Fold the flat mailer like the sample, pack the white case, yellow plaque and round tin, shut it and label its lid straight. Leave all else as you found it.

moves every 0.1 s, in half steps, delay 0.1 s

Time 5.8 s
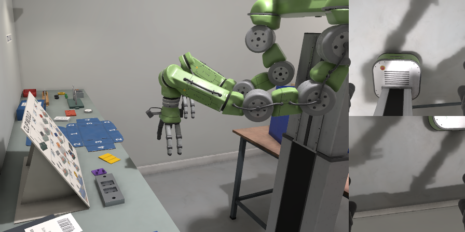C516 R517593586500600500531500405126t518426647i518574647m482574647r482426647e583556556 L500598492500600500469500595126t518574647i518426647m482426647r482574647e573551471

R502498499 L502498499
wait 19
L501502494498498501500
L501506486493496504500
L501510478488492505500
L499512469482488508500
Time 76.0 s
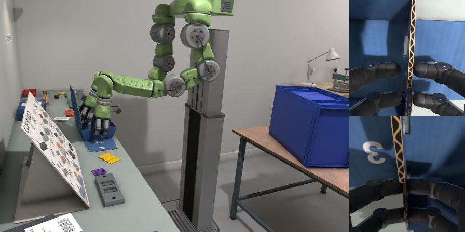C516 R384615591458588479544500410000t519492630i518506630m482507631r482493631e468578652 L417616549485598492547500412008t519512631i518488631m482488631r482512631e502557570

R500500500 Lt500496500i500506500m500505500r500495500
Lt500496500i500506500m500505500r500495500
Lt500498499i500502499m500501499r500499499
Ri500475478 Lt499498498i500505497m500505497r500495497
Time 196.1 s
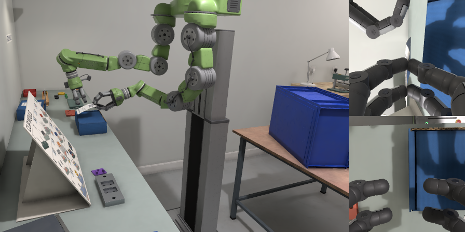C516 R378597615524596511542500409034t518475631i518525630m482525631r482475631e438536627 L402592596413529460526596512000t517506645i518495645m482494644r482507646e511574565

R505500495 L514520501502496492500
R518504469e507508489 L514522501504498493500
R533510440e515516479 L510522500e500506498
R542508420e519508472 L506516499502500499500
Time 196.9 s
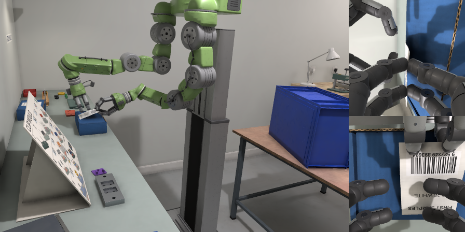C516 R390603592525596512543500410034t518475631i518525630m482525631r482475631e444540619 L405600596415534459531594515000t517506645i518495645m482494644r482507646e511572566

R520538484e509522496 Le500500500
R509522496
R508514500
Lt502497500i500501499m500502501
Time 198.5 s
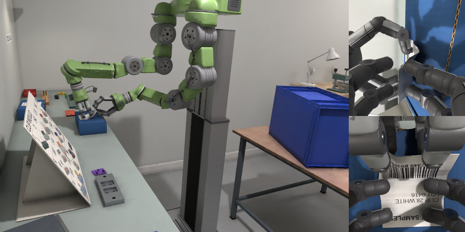C516 R392607590523597511542500409034t518475631i518525631m482524630r482475631e445542619 L405600596415534459531594515013t518505645i518476646m482476645r482507646e510572566

Lt507500502
Lt504499500
Rr500499502 Lt499498498
Rm500505503 L503500503t494498496
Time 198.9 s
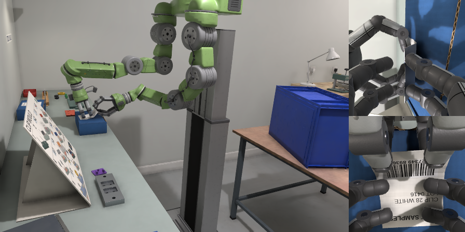C516 R392607590523597511542500409034t518475631i518525631m482524630r482475631e445542619 L405600596415534459531594515012t523504646i518476646m482476645r482507646e511572566

L507500504t492500495
L511500505t493500495
Ri500500499r500498503 L515498506t495499496
Rm500506504 L519496509t499496498
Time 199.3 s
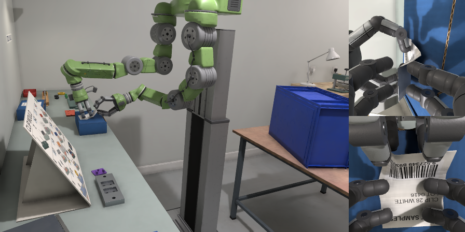C516 R392607590523597511542500409034t518475630i518525631m482524630r482475630e446542619 L406600597415534459531594515016t513508644i518476646m482476645r482507646e511572566

L522494511t504492500
L528494513t507493501
Rr500497503 L526494510t505499502m500500501
L517494506t502502501
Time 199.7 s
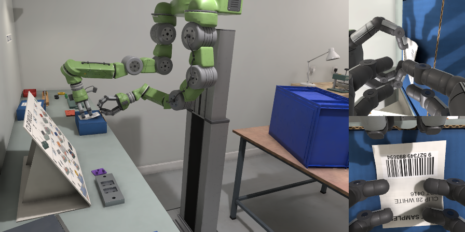C516 R392607590523597511542500409034t518475630i518525630m482525630r482476630e445542619 L411599599415534459531594515009t519501644i518476646m482476645r482507646e513573565

Rm500506504 Lt500503501
Rr500496503 Lm500500501
hold
hold
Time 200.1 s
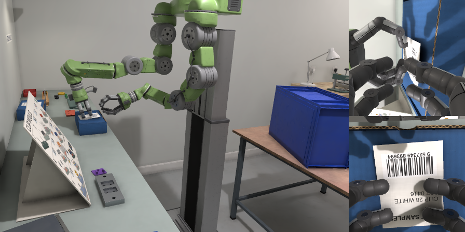C516 R392607590523597511542500409034t518475630i518525630m482525630r482476630e445542619 L412599599415534459531594515012t519504645i518476646m482476646r482507646e513573565

hold
Rr500495503 L500500500
Rm500507504 L500502500
hold
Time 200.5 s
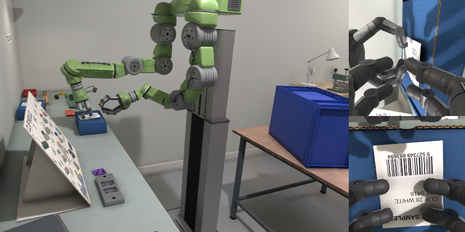C516 R392607590523597511542500409034t518475630i518525630m482525630r482476630e445542619 L412599599415534459531594515012t519504645i518476646m482476647r482507646e513573565

hold
hold
R506502501r500494503 L518486478504500493500t500514502i500506500m500506500r500511501
R502494500m500507505r500494504 L536474451506500485500t500519502i500501500m500501500r500516501
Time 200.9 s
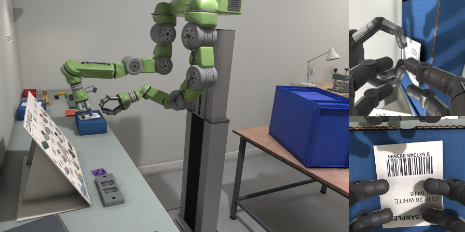C516 R392607590524597511542500409034t518475630i518525630m482525631r482475631e445542619 L413598598416536460533593515014t519507646i518477647m482477647r482509646e514573564

R493494496 L538472421506500485500t500522501i500494500m500494500r500520500
R484500490r500497502 L529476398505500487500t500518500i500488500m500488500r500518500
R487508493m500503501r500499500 L523480386507500487500t500511500
R496514499m500501500r500500499 L519480385507500487500
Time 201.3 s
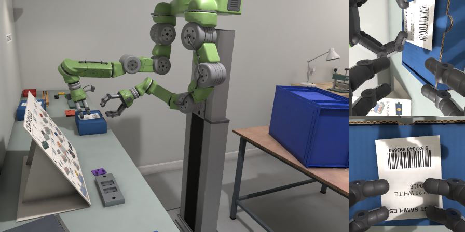C516 R390606589525596511542500409034t518475630i518525630m482529633r482471633e443541617 L419594582420546462542589519044t519530647i518471647m482470647r482529647e522572553

R507506504499500504500r500501499 L518480389505498487500
R515498508495500511500m500500501r500502499 L518480389506498485500
R520494513491500520500m500499500r500503499 L518478391507498479500
R525494514487500530500r500503499 L520474392510498474500
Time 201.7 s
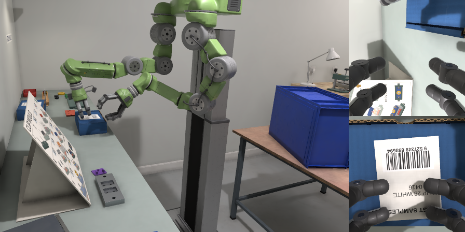C516 R391606589516598508542500409034t518475630i518525630m482529633r482472632e450544621 L423590555427559466553581525050t519533647i518467647m482467647r482533647e538568544

R529502515486500532500m500497498 L518470397515498464500
R526512512487500528500m500497498 L515468405518498459500e461478534
R515520508492500515500 L510470414519500457500e430478524
R503522503 L506474423518500461500
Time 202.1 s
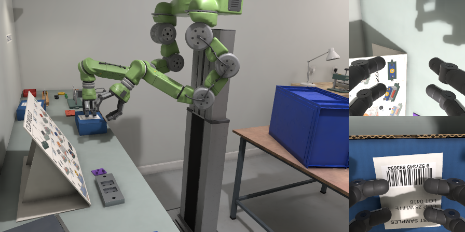C516 R396608592498600499542500409034t518475630i518525630m482526631r482474631e464551628 L428584535446580474573560534050t519533647i518467647m482467647r482533647e532564549

R498516500500500500500 L502484451510500476500
R499506498
R502494500i500500501 L500500498
R507486504e500500500
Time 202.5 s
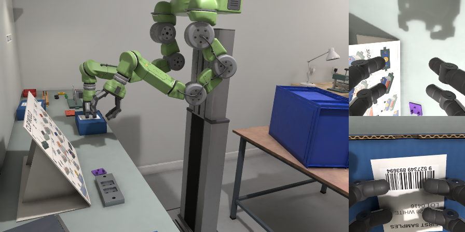C516 R395609591497600499542500409034t518475630i518525630m482525630r482475630e465551629 L428583528455587478579550536050t519533647i518467647m482467647r482533647e525561549

R520488509e515512508 Le498500500
R536500515e527520515 Le500498500
R528512513
R513516505
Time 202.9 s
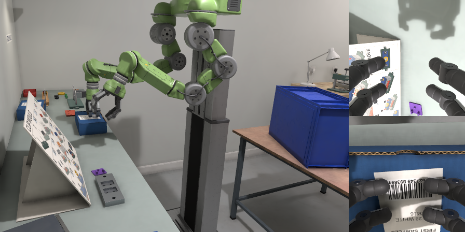C516 R400609594497600499543500409034t518475630i518525631m482525630r482474631e469554631 L428582528455587478579550536050t519533647i518467647m482467647r482533647e525561549

R502512500
R502506500
R502496500
R499486504
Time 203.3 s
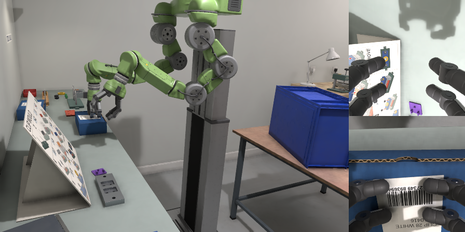C516 R400609594497600499542500409034t518475630i518525631m482525630r482475631e469554631 L428583528455587478579550536050t519533647i518467647m482467647r482533647e525561549

R489488522r500501500
R480498538
R486510532
R495514513
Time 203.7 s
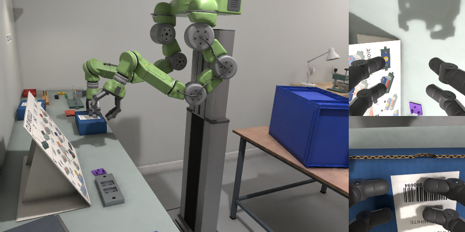C516 R397609599498600499542500409034t518475630i518525631m482525630r482475631e468554632 L428582528455587478579550536050t519533647i518467647m482467647r482533647e526561549

R500512500
R502506499
R502496500r500499500
R495486497m500501501r500499501
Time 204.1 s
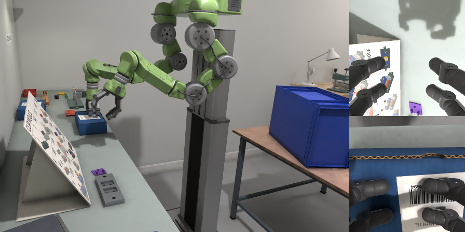C516 R397609599498600499542500409033t518475630i518524630m482525630r482475630e468554632 L428583528455587478578550536050t519533647i518467647m482467647r482533647e525561549

R461486482
R432494467
R446506475
R478514489
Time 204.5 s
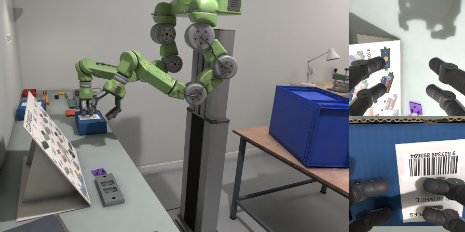C516 R386608594498600499542500409034t518475630i518525631m482525631r482474631e458552627 L428583528455587478579550536050t519533647i518467647m482467647r482533647e525561549

R500512500
R505506503
R505496503
R504486501
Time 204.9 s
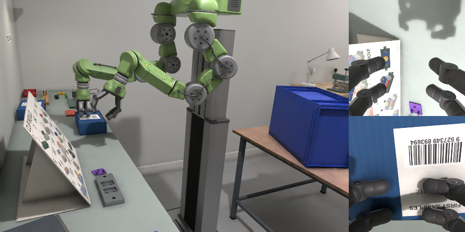C516 R386609594498600499542500409034t518475630i518525631m482525630r482475631e458552627 L428582528455586478578550536050t519533647i518467647m482467647r482533647e526561549

R500484500
hold
hold
R504498501
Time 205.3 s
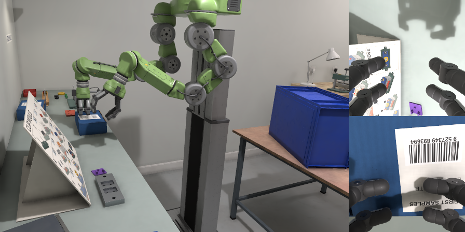C516 R386607594498600499542500409034t518475630i518525631m482525631r482474631e457552627 L428583528455587478579550536050t519533647i518467647m482467647r482533647e526561549

hold
hold
R500498498 L503500503
hold
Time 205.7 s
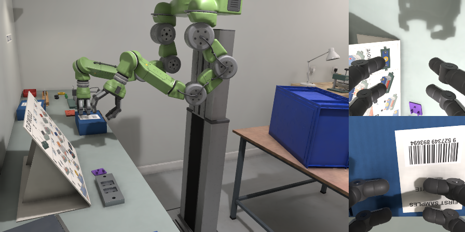C516 R386607594498600499542500409034t518475630i518525631m482525631r482474631e458552627 L428583529455587478579550536050t519533647i518467647m482467647r482533647e526561549

L504498501
hold
hold
hold
R506472520499500504500
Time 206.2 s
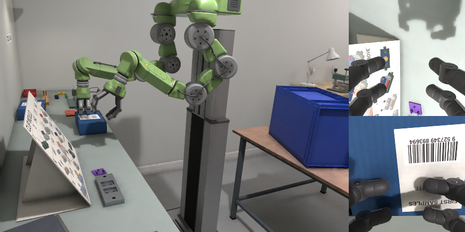C516 R386607594498600499542500409034t518475630i518525631m482525631r482474631e457552627 L428582529455587478579550536050t519533647i518467647m482467647r482533647e526561549

R508446545498500508500
R506440569496500507500
R500450586497500505500 L503498503
R493462597497500505500
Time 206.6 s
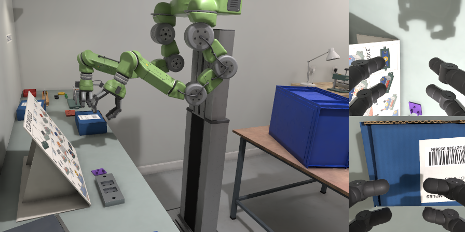C516 R386596607492600496543500409034t518475630i518525631m482525631r482474631e463549632 L428582529455587478578550536050t519533647i518467647m482467647r482533647e526561549

R488472600499500506500
R486476600499500504500
R487476598499500504500
R490480586
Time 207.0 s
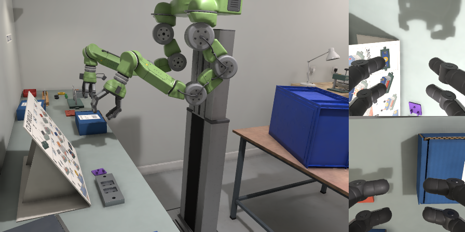C516 R383590628489599494543499410034t518475630i518525631m482525631r482474631e464548637 L428582529455587478579550536050t519533647i518467647m482467647r482533647e526561549

R494484568501502504500
R497488538
R501494513
hold
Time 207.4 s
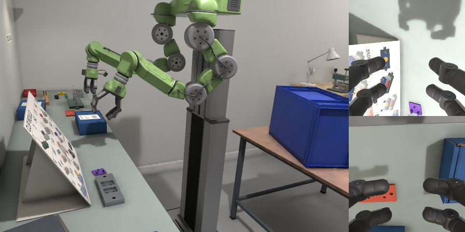C516 R382588637487599494542500409034t518475630i518525631m482525631r482474631e463548639 L428582529455587478579550536050t519533647i518467647m482467647r482533647e526561549

hold
hold
hold
hold
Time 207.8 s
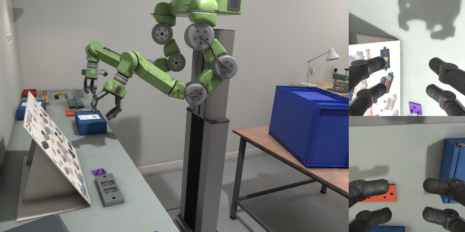C516 R381588637487599494542500409034t518475630i518525631m482525631r482474631e463548639 L428582529455587478579550536050t519533647i518467647m482467647r482533647e526561549

hold
hold
hold
hold
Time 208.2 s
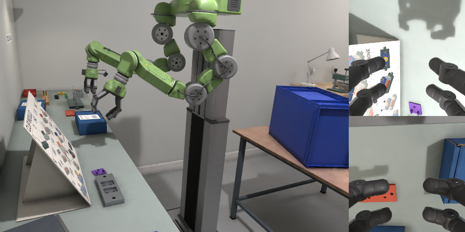C516 R382588637487599494542500409034t518475630i518525631m482525631r482474631e464548639 L428582529455587478579550536050t519533647i518467647m482467647r482533647e526561549

hold
hold
hold
hold
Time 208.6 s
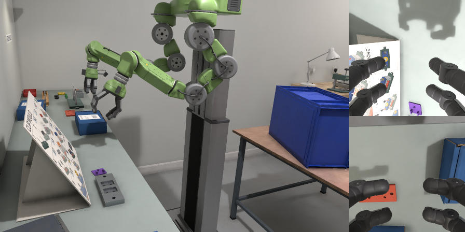C516 R382588637487599494542500409034t518475630i518525631m482525631r482474631e463548639 L428582529455587478579550536050t519533647i518467647m482467647r482533647e526561549

done
